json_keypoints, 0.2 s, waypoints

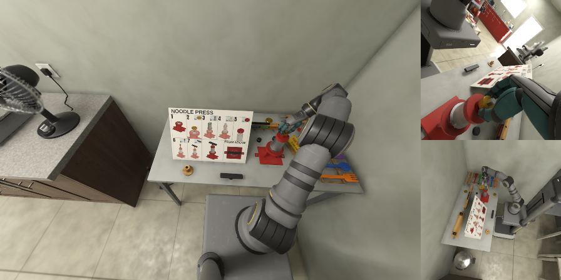R 446 -170 226, -1 0 -100, -18 98 0, 25, tips 13 19 105, 18 57 106, 4 57 105. Base. Head 3 54. Camera 13 162 737, 59 3 -81, 5 -100 0
{"arm": {"points": [446.3, -169.8, 346.5, 449.5, -191.8, 226.5, 441.7, -147.7, 226.5], "thumb": [12.8, 19.4, 104.6], "index": [17.7, 56.7, 105.7], "middle": [3.5, 56.7, 105.4]}, "base": [0.0, 0.0, 0.000], "head": [0.051, 0.944]}

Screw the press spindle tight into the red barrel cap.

{"arm": {"points": [446.7, -170.3, 346.8, 446.2, -183.8, 226.8, 446.0, -156.4, 226.9], "thumb": [13.7, 31.9, 101.6], "index": [17.8, 47.4, 103.0], "middle": [3.5, 51.8, 103.8]}, "head": [0.049, 0.942]}
